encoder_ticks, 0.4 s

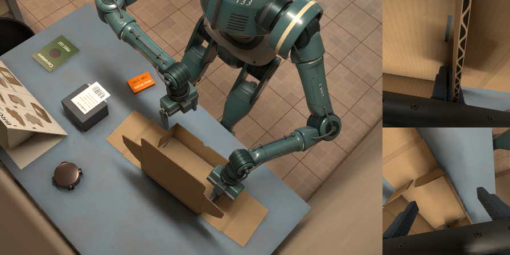R joints 84 6 -93 94 84 -79 8, 388 83 167, 0 14 -99, -98 17 3, 104. L joints 15 48 -27 101 39 -69 27, 482 331 28, 41 -2 -91, 1 100 -1, 2. Torso joints 432. Base. Camera 912 447 1359, -39 -23 -89, -66 75 9
3001,2120,988,3113,3005,1154,2136,104,2216,2594,1737,3192,2492,1263,2359,2,432,0,0,2048

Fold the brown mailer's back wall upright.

2924,1911,956,2858,2969,1202,1937,104,2223,2584,1727,3165,2501,1259,2348,0,432,0,0,2048
